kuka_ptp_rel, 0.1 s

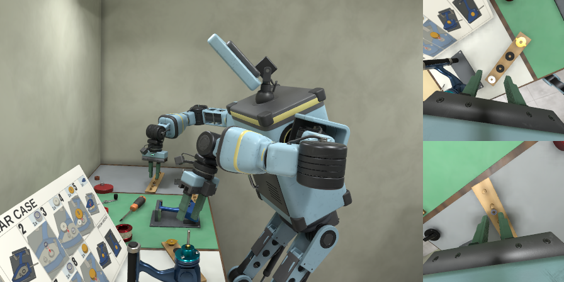R joints 111 71 -99 110 -96 77 -19, 449 -386 60, 1 1 -100, 85 -52 0, 22. L joints 125 64 -101 130 -104 80 10, 444 275 156, 29 2 -96, -81 -53 -26, 49. Torso joints 420. Base. Camera 660 1098 540, -30 -93 -19, -95 30 7

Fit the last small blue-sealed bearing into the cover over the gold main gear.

R: PTP_REL {A1 -0.96, A2 -0.24, A3 -0.29, A4 -0.40, A5 -0.65, A6 -1.04, A7 0.00}
